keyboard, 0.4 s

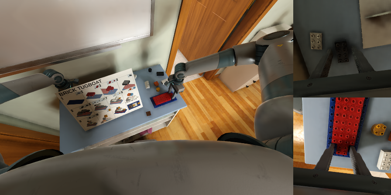R 192 696 414, 0 100 0, -37 0 93, 45. L -510 705 378, 0 100 0, 39 0 -92, 56. Base. Head -5 61. Camera 724, 0 87 49, 100 0 0

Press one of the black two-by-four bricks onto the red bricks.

L> f1 s1 x40
